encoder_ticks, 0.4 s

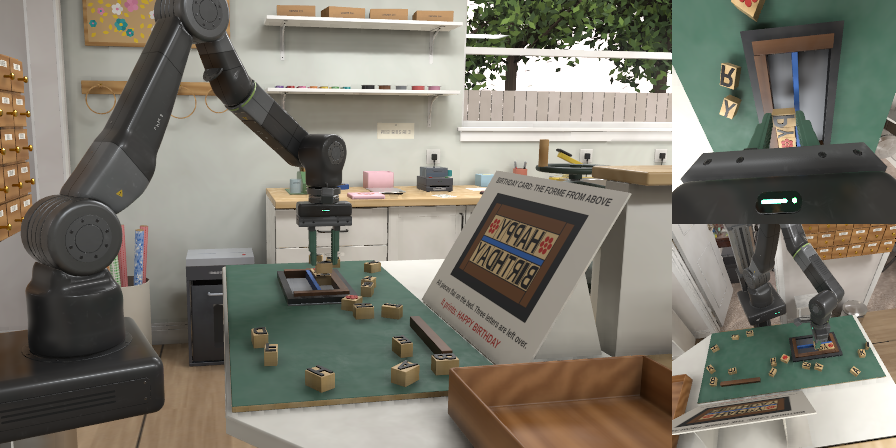R joints -19 40 85 0 55 126, 557 101 75, 0 0 -100, -95 30 0, 33. Torso joints 482. Camera -27 -1054 355, 46 87 -16, 88 -47 0
1833,2498,3020,2046,2672,3486,33,482

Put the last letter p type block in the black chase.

1833,2511,3025,2046,2655,3486,25,482
